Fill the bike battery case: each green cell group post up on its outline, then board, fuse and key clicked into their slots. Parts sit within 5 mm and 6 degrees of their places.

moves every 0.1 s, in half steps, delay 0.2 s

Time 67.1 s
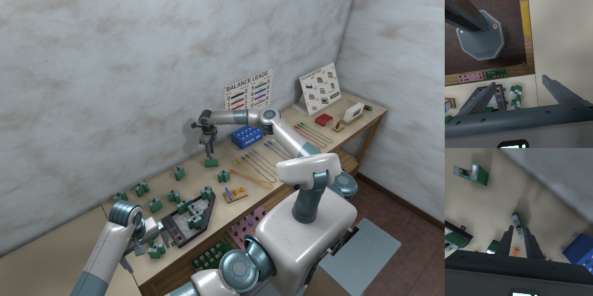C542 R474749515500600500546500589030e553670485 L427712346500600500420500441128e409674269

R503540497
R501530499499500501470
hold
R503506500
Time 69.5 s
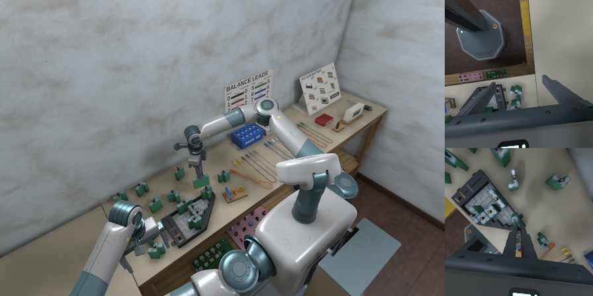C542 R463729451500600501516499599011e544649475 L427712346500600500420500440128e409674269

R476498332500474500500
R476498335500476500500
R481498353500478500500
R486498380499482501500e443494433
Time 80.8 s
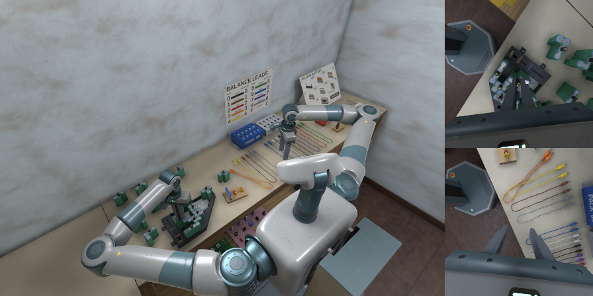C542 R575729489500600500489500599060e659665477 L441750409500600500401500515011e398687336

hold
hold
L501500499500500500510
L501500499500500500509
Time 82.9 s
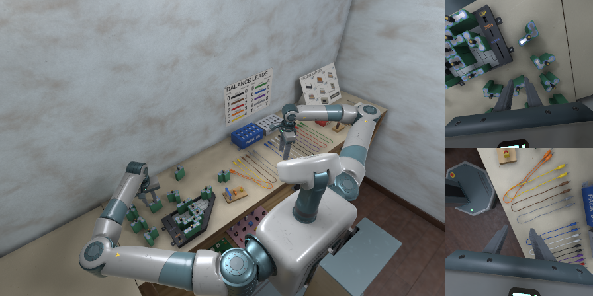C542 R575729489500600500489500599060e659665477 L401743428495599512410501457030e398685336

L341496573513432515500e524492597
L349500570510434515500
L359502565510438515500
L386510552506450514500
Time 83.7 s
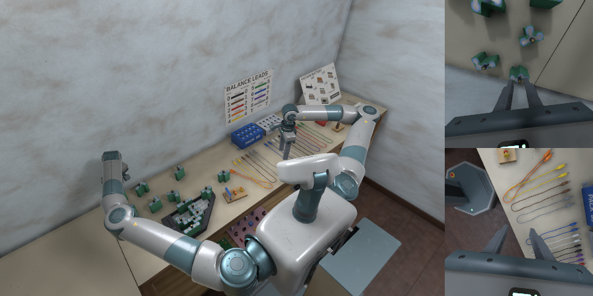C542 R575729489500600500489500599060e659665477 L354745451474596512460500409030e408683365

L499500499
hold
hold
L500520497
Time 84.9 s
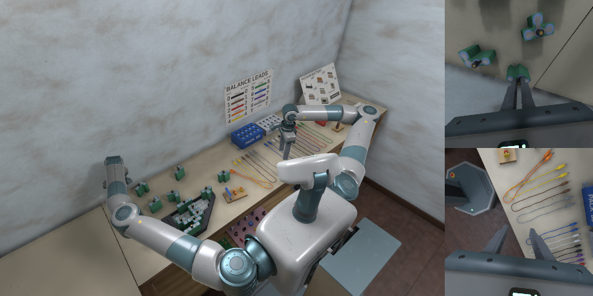C542 R575729489500600500489500599060e659665477 L350754452471595511464500407011e410688368

L503452497
L503410497500502500500
L508382494500504500500
L531376485500514500500
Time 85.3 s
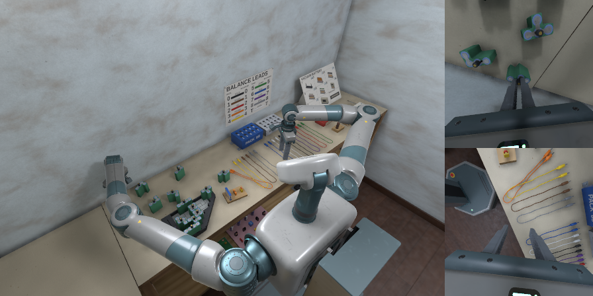C542 R575729489500600500489500599060e659665477 L351753452471595511464500407011e409687368

L557390474500524500500
L587426463500538500500
L607460453501548499500
L627484446500558497500
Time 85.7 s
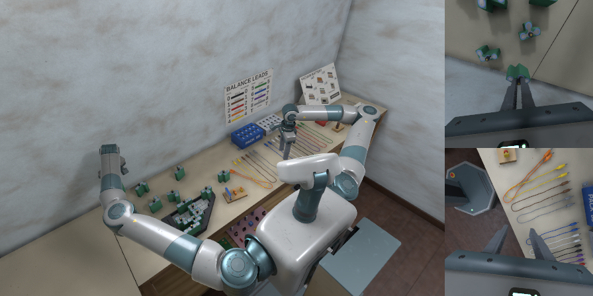C542 R575729489500600500489500599060e659665477 L353735451471595512460500409011e407677363

L645496439500566497500
L656498436499572499500
L663500431499574499500
L665500432499576499500
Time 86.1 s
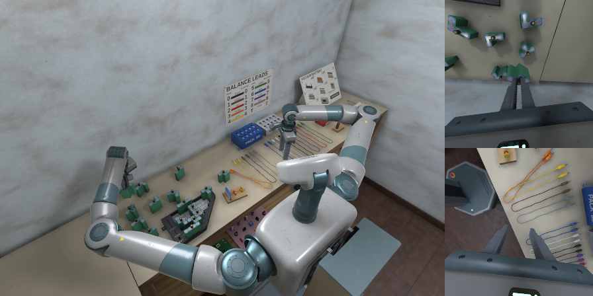C542 R575729489500600500489500599060e659665477 L371728444475595520436500423011e400677344

L666500431497576497500
L665500432497576497500
L665500432499574499500
L654502436500570497500
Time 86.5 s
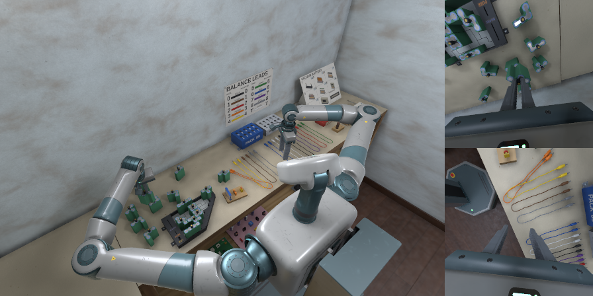C542 R575729489500600500489500599060e659665477 L401728432487595529407499462011e397679329

L635500443500562497500
L602504456499548499500
L564512472499530499500e500502497
L532522486
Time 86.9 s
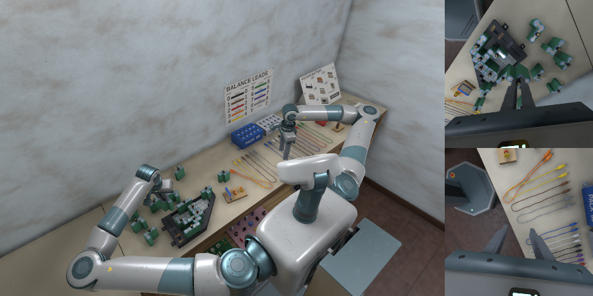C542 R575729489500600500489500599060e659665477 L427728421500595531400499502011e397680322

L514532494
L506530497
hold
hold
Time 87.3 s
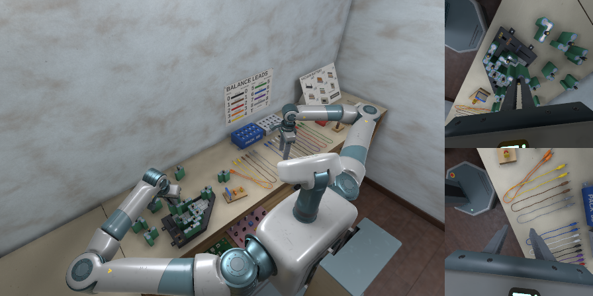C542 R575729489500600500489500599060e659665477 L435731418504595530401500515011e397681321

L501500499
hold
hold
hold
hold
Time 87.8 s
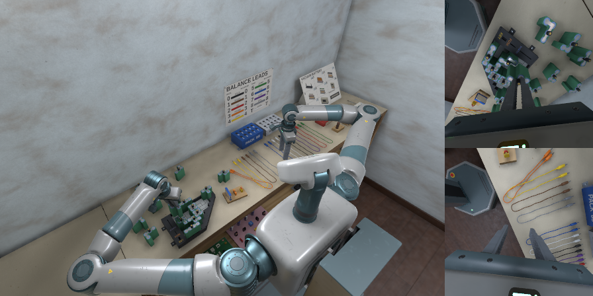C542 R575729489500600500489500599060e659665477 L435734418504595530401500515011e397682321

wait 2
L501508499501502499500
L501522499
L501540499
L501554499
L500568497
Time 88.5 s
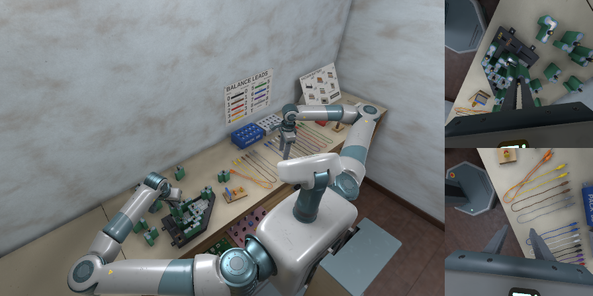C542 R575729489500600500489500599060e659665477 L435736418505595531401500516011e397683320

L500572497
L500564497
L501550499
L501528499
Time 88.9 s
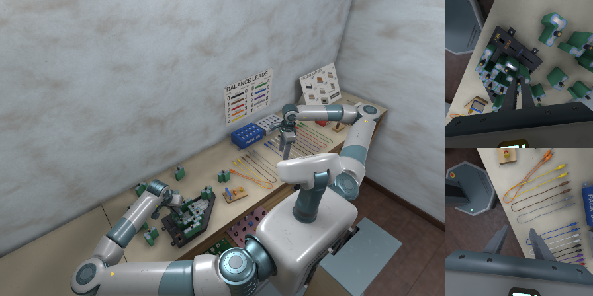C542 R575729489500600500489500599060e659665477 L435748418505595531401500516011e397689320

hold
hold
hold
L500500497500500500510
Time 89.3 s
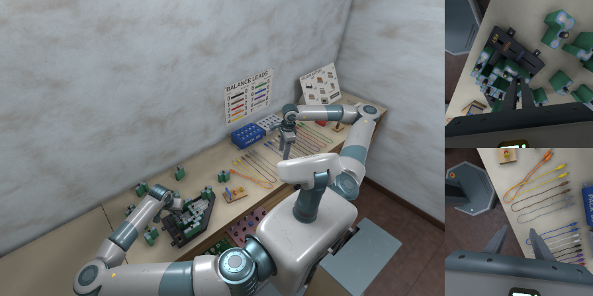C542 R575729489500600500489500599060e659665477 L435753418505595531401500516011e397692319

L500500497500500500509
hold
hold
L501490499
L501474499
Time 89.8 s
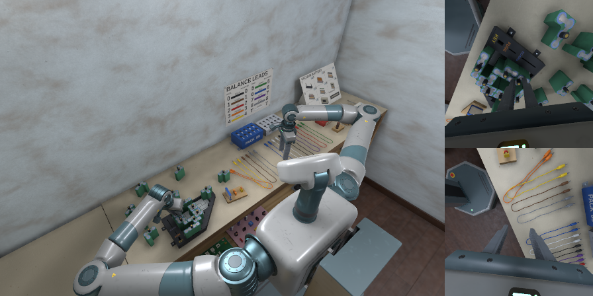C542 R575729489500600500489500599060e659665477 L435753418505595531401500516020e397692319

L499456501
L497446503500498500500e497472509
L482452513500486500510e498472514
L459468532500468500500
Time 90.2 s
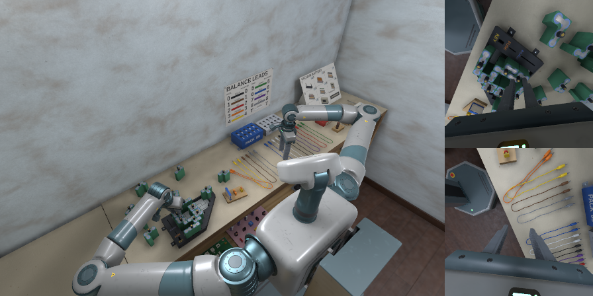C542 R575729489500600500489500599060e659665477 L435749418505595531401500516020e397691319

L431486556500446500500
L405494578500426500500
L385498590500412500500
L377498596501404501500
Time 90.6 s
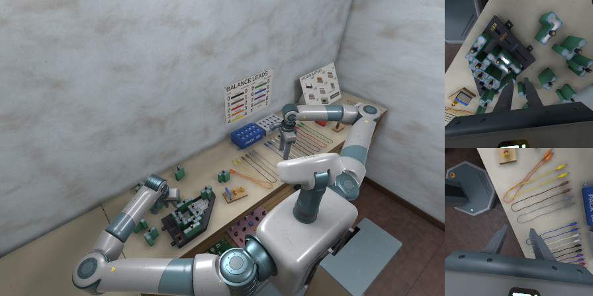C542 R575729489500600500489500599060e659665477 L429744423501595531400501500030e397687323

L374498599500402503500
L373498600500400503500
L377496599500402503500
L383496593500408503500
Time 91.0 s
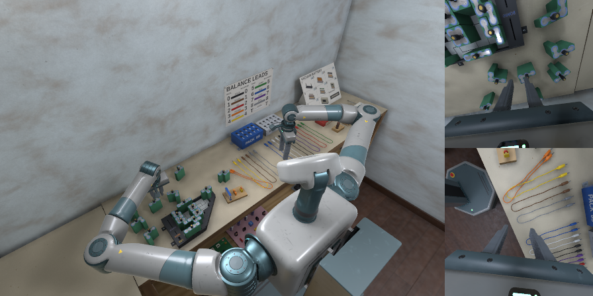C542 R575729489500600500489500599060e659665477 L407744441483595525418501443030e399687339

L391498584502416504500
L403502574502426504500
L414506565502434504500
L432512552503446503500
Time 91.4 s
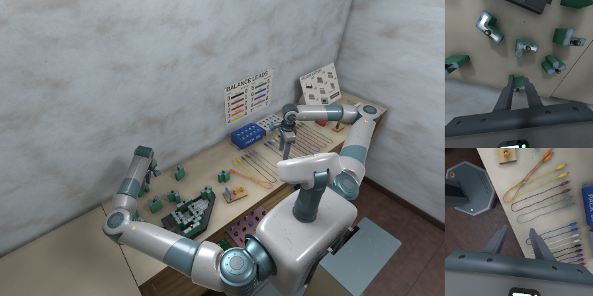C542 R575729489500600500489500599060e659665477 L387744457473595512458500409030e406686361

L452520534503462503500
L471520519501478501500
L486514506500490503500
L494504500
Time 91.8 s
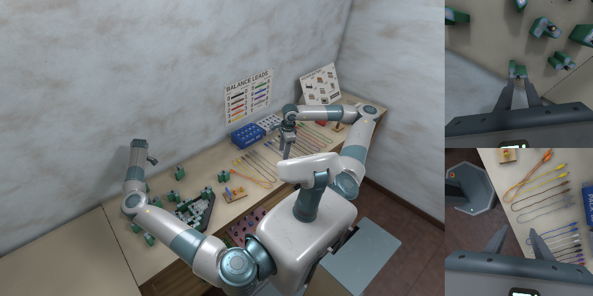C542 R575729489500600500489500599060e659665477 L377746466470595505485500401030e416685379

hold
hold
L498520496
L498538496
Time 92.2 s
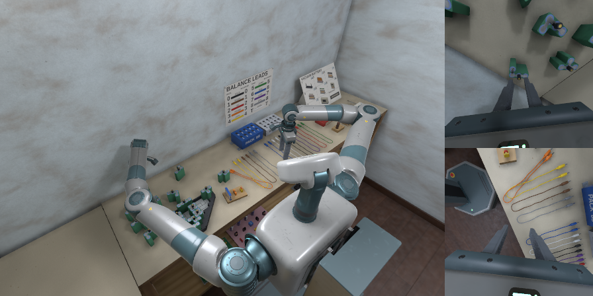C542 R575729489500600500489500599060e659665477 L375748467469595503489500401030e418685382

L498542496500498500500
L497530497501498499470
hold
hold
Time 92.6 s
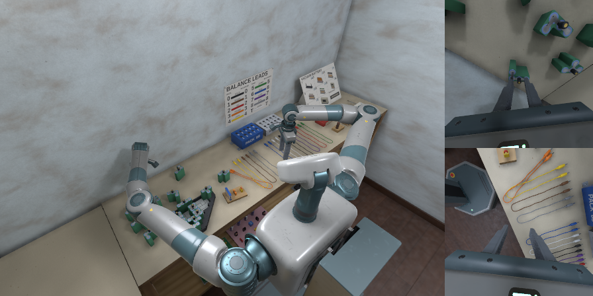C542 R575729489500600500489500599060e659665477 L375753467469595503489500401027e419688382

hold
L501500499
L503482497
L503458497
L503418497
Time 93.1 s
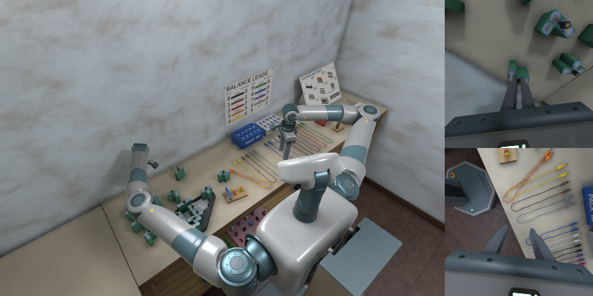C542 R575729489500600500489500599060e659665477 L375754467469595503490500401011e419689382

L507388493500498500500
L518376481501484501500
L536388465500466500500
L560422444500440500500
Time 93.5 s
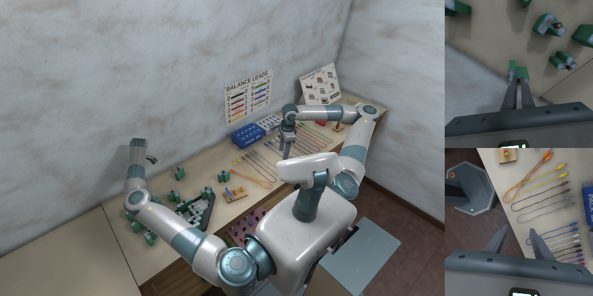C542 R575729489500600500489500599060e659665477 L375746467470595503490500401011e418683382

L584454425500418500500
L600480410500402500500
L606492402499394499500
L607498403499394499500
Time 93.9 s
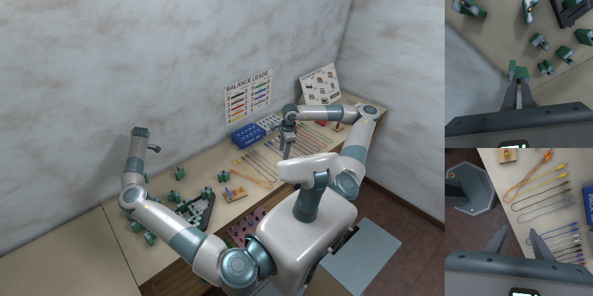C542 R575729489500600500489500599060e659665477 L384729460469595495519501402011e416676379

Re494498503 L603498405499396499500e484498474
L605500406499396499500e480476465
L606498405499396499500e476462453
L609498402499394499500e474448443
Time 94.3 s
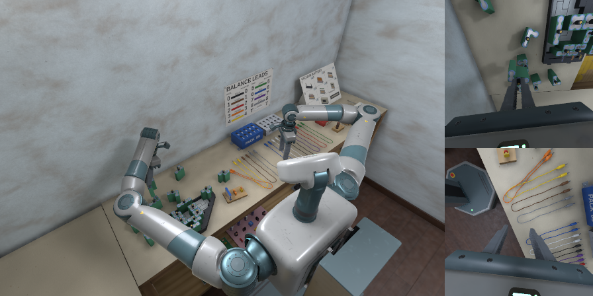C542 R575729489500600500489500599060e659665477 L401728444478595479571501430011e413678374

L610498400499392499500e474430432
L611498402500388497500e476414423
L613498400500388497500e477420416
L613498400500388497500e474448407
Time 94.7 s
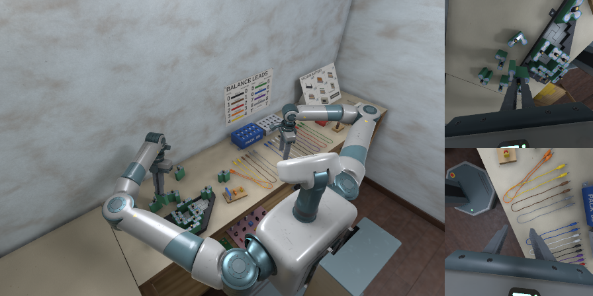C542 R575729489500600500489500599060e659665477 L419728428494595470599501483011e408669364

L613500400500388497500e473474400
L602500412500400497500
L587500425498416496500
L562504448498440496500e486514445
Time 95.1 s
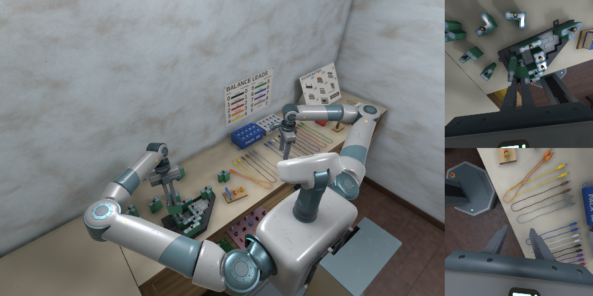C542 R575729489500600500489500599060e659665477 L437728412513596473589501546011e403659349

L537512469497464497500e491518472
L517524485499484499500e494524492
L505532494e496520499
L503526497e497518503
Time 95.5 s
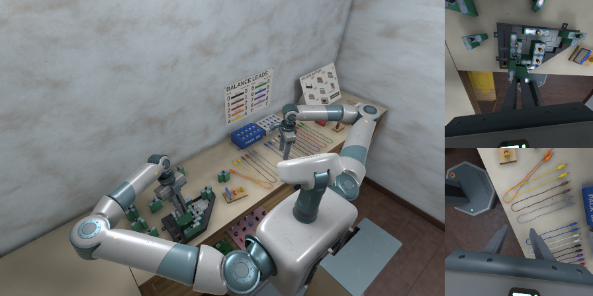C542 R575729488500600500489500599060e659665477 L449729402523595480564500577011e400659337

Le499510504
L500504497
hold
hold
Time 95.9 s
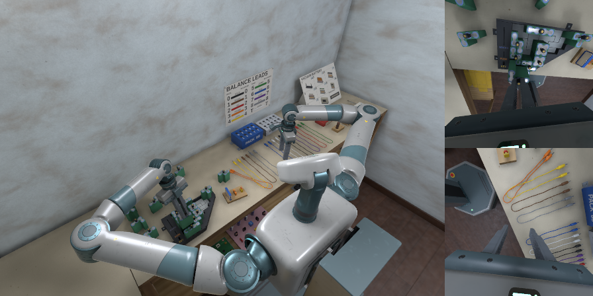C542 R575729489500600500489500599060e659665477 L450733402524595480562500578011e400662337

hold
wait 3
L503508497
L504520496
L504540496
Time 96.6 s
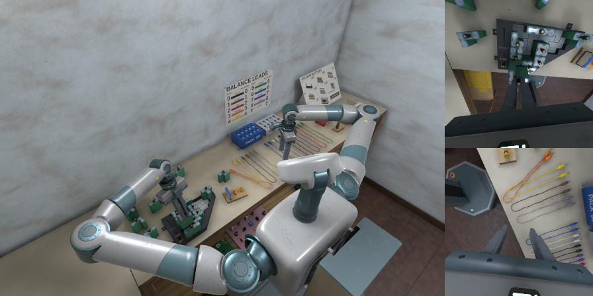C542 R575729489500600500489500599060e659665477 L450734402524595481563500578011e400663337

L503554497
L501568499
L500572497500498500500
L500564497
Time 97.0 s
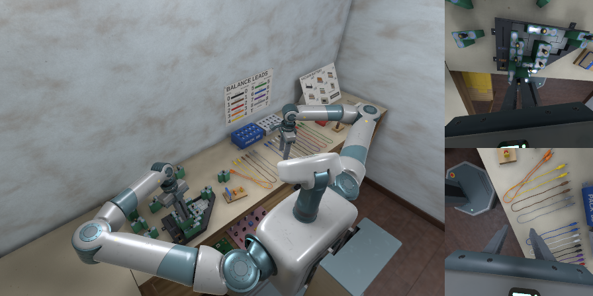C542 R575729489500600500489500599060e659665477 L450740401524595481563500578011e399666337

L500550497
L501528499500500500500
hold
hold
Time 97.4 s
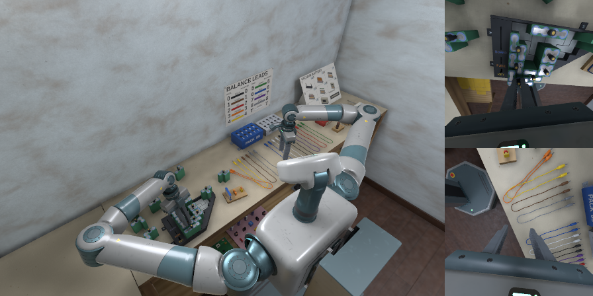C542 R575729489500600500489500599060e659665477 L450751401524595481562500579011e399672338

hold
L500502497500500500510
L500502497500500500509
hold
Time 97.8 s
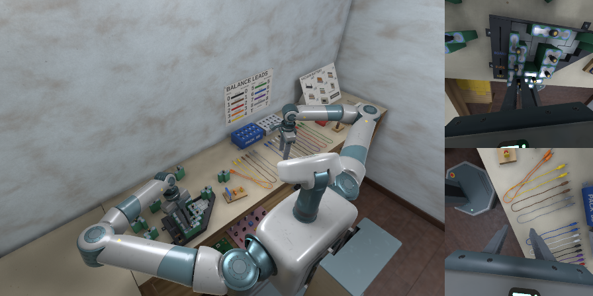C542 R575729489500600500489500599060e659665477 L450752402524595480562500578011e399673339

hold
L501486499
L501468499e503476503
L499452499501500501500e501472496
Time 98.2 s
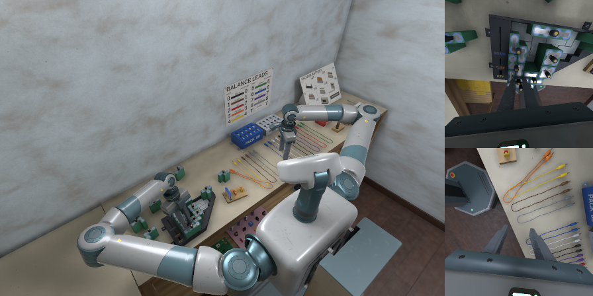C542 R575729489500600500489500599060e659665477 L450753401524595480562500578020e399673339

L489448498e501468490
L462458494504496507510e496478469
L419476490510490512500e494486448
L378488484515486519500
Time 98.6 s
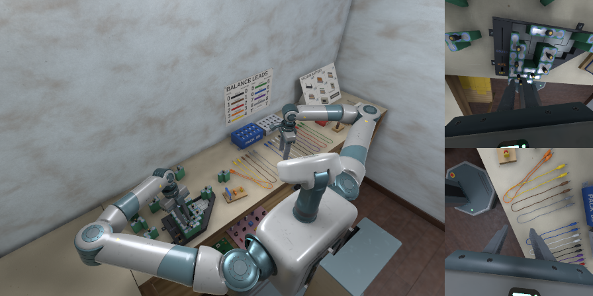C542 R575729489500600500489500599060e659665477 L449746402524595481562500578020e399669338

L345496478518484525500
L332502477519482529500
L334508478518482531500
L364516482515484525500
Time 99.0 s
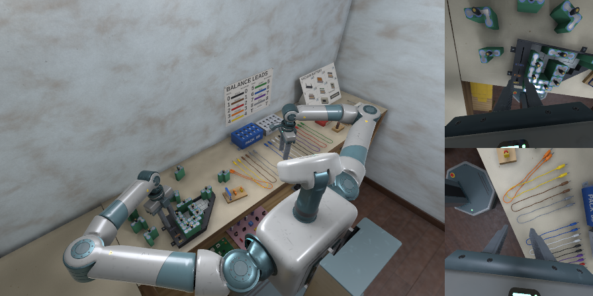C542 R575729489500600500489500599060e659665477 L428744399514599491556500583030e398667326

L405526487510490518500
L446526493e499510483
L476518497502498507500e500502497
hold
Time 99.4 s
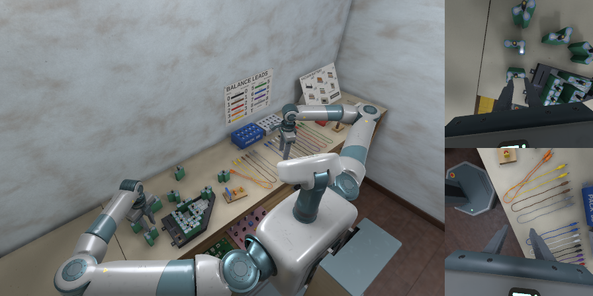C542 R575729488500600500489500599060e659665477 L408746397503600499549499587030e397670313

hold
L501498499
hold
L501502499
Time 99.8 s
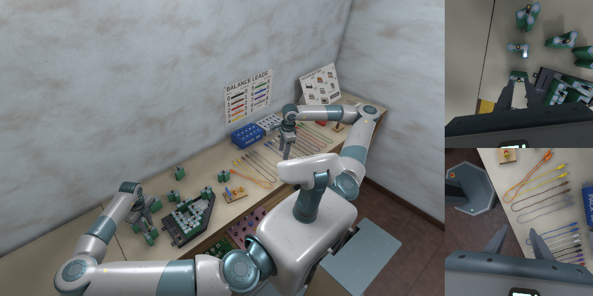C542 R575729489500600500489500599060e659665477 L405749397500600500548500588030e397670312

L501520499
L501536499
L499538499
L499528499501500499470
L501514499
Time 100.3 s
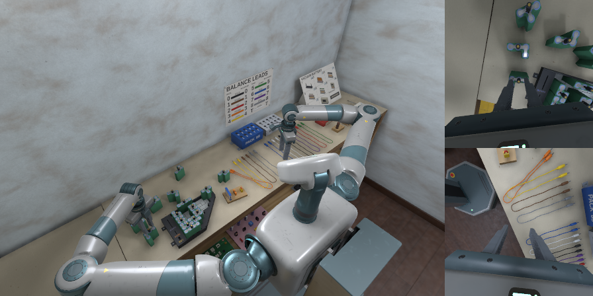C542 R575729489500600500489500599060e659665477 L405751397500600500548500588030e397671313

hold
hold
L501500499500500500500
L503482497
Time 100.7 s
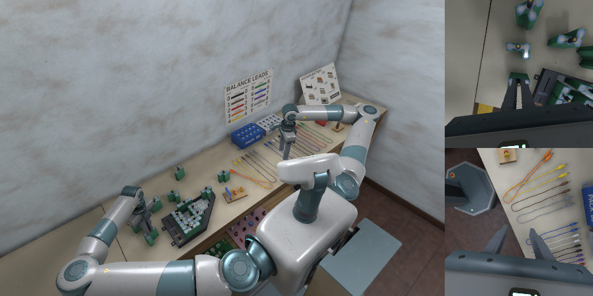C542 R575729489500600500489500599060e659665477 L405755397500600500548500588011e397672313

L503456497
L503418500
L507390501e504456501
L523382511500502500500e506446514
L545388525500504500500
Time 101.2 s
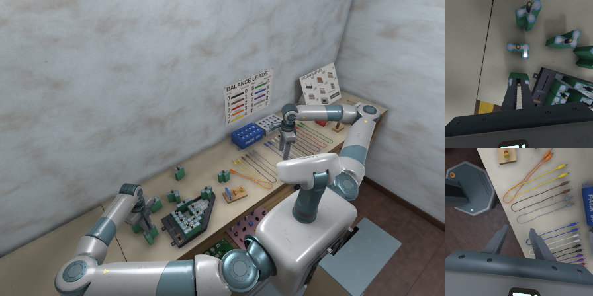C542 R575729489500600500489500599060e659665477 L405751397500600500548500588011e397671312

L579420547500506500500
L610454564499508501500
L631480576500512500500
L640492582500512500500e517474625
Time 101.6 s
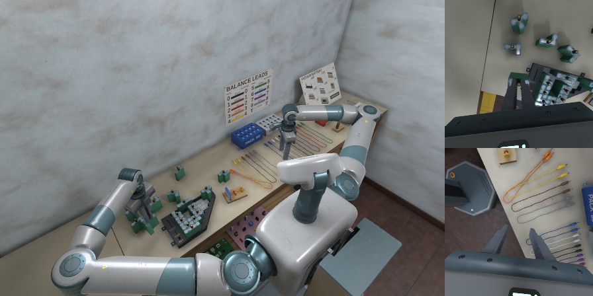C542 R575729488500600500489500599060e659665477 L409733399500600500549500587011e398662316

L644496583501512499500e525470631
L644496583501512499500
L643498582500512500500
L638498580500512500500
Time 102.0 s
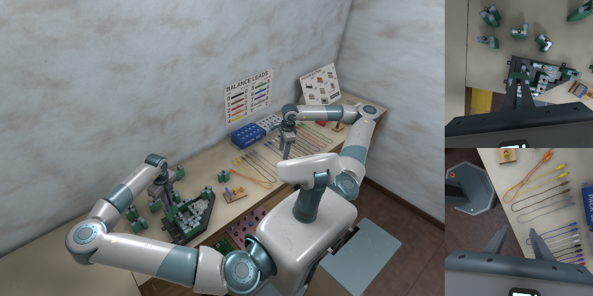C542 R575729489500600500489500599060e659665477 L431729412499600500554500584011e401657336

L623498571501510499500
L598498556501508499500
L563506535
L533516517
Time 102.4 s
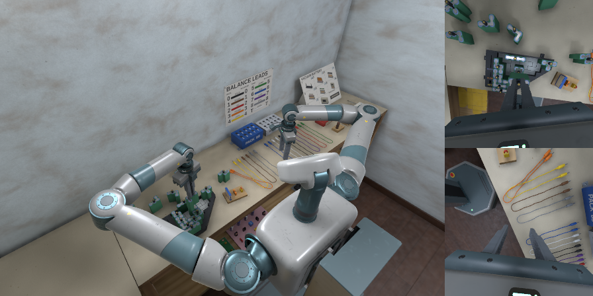C542 R575729489500600500489500599060e659665477 L457729428499600499561501580011e409654359

L513526504
L503530500e502514510
L500522497
hold
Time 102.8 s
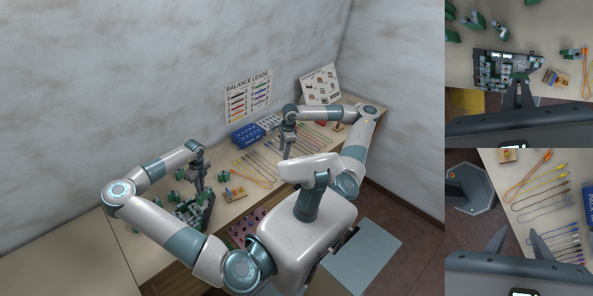C542 R575729489500600500489500599060e659665477 L466731433500600500562500578011e412655367

hold
hold
hold
hold
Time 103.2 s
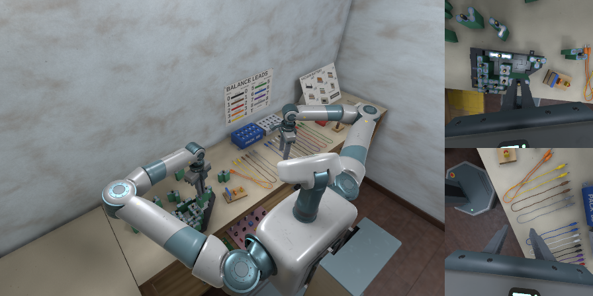C542 R575729489500600500489500599060e659665477 L466735433500600500562500578011e412656368

hold
L498498496
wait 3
L499508499
L497520500
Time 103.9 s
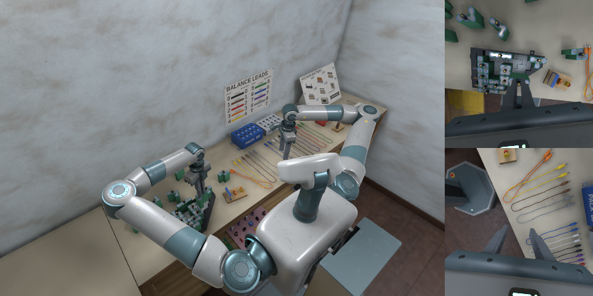C542 R575729489500600500489500599060e659665477 L465735433500600500562500578011e412656367

L497540500
L499554499500502500500
L500566497
L500570497
